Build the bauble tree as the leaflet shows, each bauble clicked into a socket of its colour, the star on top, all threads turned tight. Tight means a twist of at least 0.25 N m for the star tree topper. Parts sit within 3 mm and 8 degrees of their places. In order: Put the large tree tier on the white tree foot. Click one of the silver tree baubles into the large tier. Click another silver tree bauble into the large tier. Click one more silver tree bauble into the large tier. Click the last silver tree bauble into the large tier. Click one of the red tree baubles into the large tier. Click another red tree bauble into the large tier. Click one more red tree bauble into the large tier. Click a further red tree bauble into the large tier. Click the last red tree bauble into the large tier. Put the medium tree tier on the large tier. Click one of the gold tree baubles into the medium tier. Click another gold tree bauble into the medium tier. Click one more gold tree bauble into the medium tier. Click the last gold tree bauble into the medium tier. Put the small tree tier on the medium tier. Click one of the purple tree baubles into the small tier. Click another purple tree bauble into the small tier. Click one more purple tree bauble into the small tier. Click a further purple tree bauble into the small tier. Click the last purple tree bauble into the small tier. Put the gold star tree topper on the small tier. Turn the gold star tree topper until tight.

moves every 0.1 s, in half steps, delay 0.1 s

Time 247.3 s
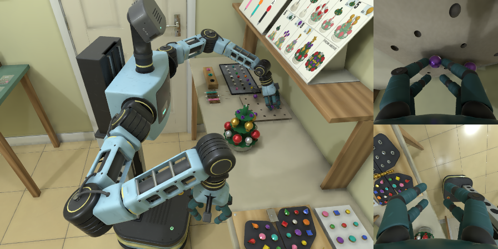C541 R514651333500600500402500518032t519476631i519524631m481523631r481476631e446629321 L615696512543588481540500591021t518517632i519480632m481484631r481515631e525627554

L498498500t500487494i500519492m500514494r500486493
L498486500t500477490i500534483m500527485r500472484
L498472500t500469484i500544472m500535475r500464473
L498466500t500471484m500529479r500471478
L496464496
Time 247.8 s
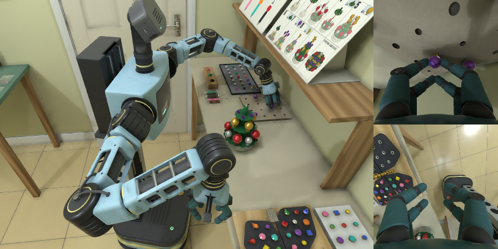C541 R514651333500600500402500518032t519476631i519524631m481523631r481476631e446629321 L615694512543588481540500591018t518515630i519481631m481494627r481504627e524626554

L479452473498498494500m500528480e490478508
L459434442496498490500t501472485
L438420411493496486500
L423414389493496486500
L419412379494498490500
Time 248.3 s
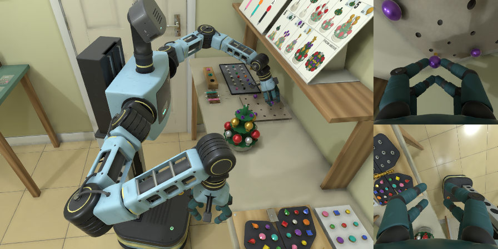C541 R514651333500600500402500518032t519476631i519524631m481523631r481476631e446629321 L609683502548586480539500592018t519515630i519481631m481494627r481504627e521622557

L417412375
L417410377498502500500
L417408377500502504500e532452459
L415406380502504506500e536442448
L413406378502504508500e539436436
